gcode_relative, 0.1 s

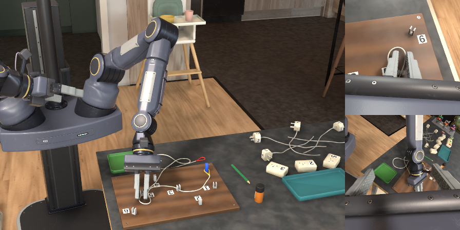R 465 -19 321, -22 87 -45, 81 42 41, 110. L 621 144 30, 64 -28 -72, -40 -92 1, 14. Camera 1646 -183 849, -82 34 -45, 38 92 1

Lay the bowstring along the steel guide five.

T2 G91 G1 X-7.5 Y-2.0 Z13.0 A0.2 B0.1 C0.7 S14.3
